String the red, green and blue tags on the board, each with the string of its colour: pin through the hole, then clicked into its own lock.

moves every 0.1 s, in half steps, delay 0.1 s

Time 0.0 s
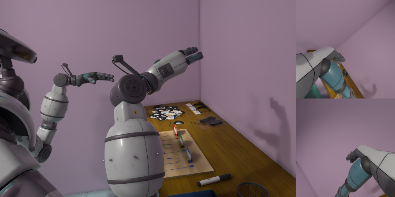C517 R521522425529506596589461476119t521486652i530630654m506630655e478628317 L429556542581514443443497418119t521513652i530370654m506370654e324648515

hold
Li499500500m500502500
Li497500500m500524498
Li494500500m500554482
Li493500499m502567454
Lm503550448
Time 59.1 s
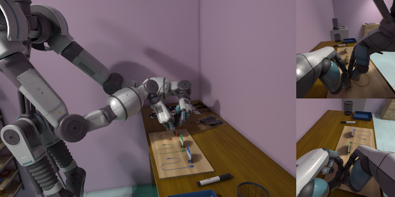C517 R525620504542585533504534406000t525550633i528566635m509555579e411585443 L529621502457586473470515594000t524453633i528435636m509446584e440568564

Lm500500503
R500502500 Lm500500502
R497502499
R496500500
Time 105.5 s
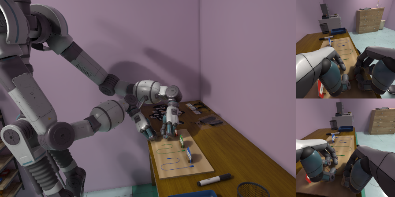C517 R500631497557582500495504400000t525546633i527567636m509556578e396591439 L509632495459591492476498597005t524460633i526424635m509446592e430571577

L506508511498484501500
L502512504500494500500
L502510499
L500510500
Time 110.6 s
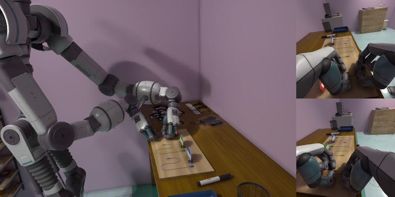C517 R500631497557582500495504400000t525546633i527567636m509556578e396591439 L511634497459591491474498596000t525456632i527428633m509447590e430571577

Lm500500503
Lt498507503i499495502m500500503
L497504504t498506502i499496501m499499501
L497504506t498506502
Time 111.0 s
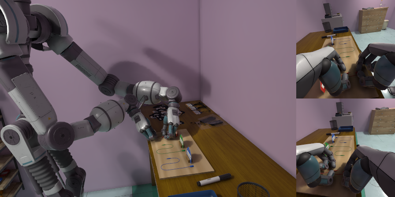C517 R500631497557582500495504400000t525546633i527567636m509556578e396591439 L511634497459591491474498596002t525458633i527425635m509446592e430571577

L498504510i500498501
L499502512t499505502
L498498510t499504502i500499500
L499492507i500500499
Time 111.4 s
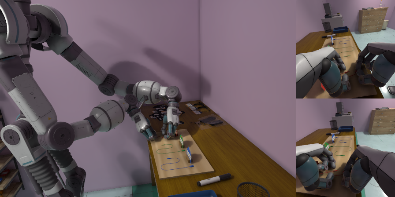C517 R500631497557582500495504400000t525546633i527567636m509556578e396591439 L511633499459591491474498596008t524462633i526422636m508445593e430571578

Li500501499
L501496502t501498499i500501500
Lt501497498
Lt501497499
Li500501500
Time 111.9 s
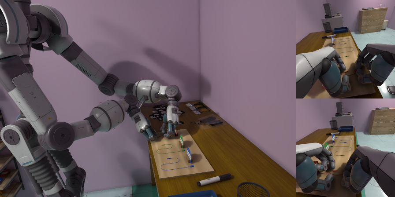C517 R500631497557582500495504400000t525546633i527567636m509556578e396591439 L510632499459591491474498596008t524462633i526423635m508445593e430571579

L500502496
L501502493t500497498i500504498m500500499
L499504489t500498500i500501500m500500501
L500504487502500499500t500498499i500503499m501500500
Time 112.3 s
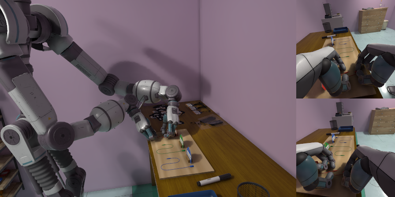C517 R500631497557582500495504400000t525546633i527567636m509556578e396591439 L511632498459591491474498596005t524460633i527425635m508445592e430571578

L499508489t500500501i500499501m500500501
L501510493
L501510497
L500508500
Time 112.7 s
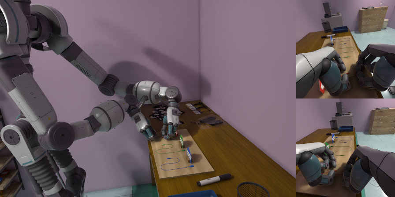C517 R500631497557582500495504400000t525546633i527567636m509556578e396591439 L510634496460591491474497596004t524459633i527425635m508445593e430571577

L500508500
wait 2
Lt499499500i500501500
Lt499496500i500505500
hold
Lt499496501
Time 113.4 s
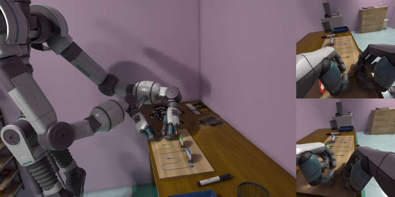C517 R500631497557582500495504400000t525546633i527567636m509556578e396591439 L511634496460591491474498596003t525459633i527426635m508445593e430571576

Li500504501
Lt499498501i500504501
Lt499497500i500505500
Lt500497500i501505499
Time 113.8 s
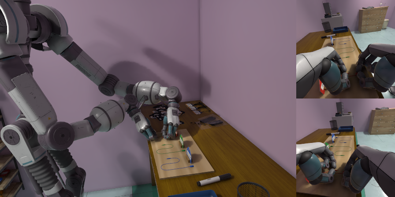C517 R500631497557582500495504400000t525546633i527567636m509556578e396591439 L511634496460591491474498596000t525455633i527431636m508445593e430571576

Lt500496500i501505499
hold
Lt499500500i500501499
Lt500496498i501505497m500500497
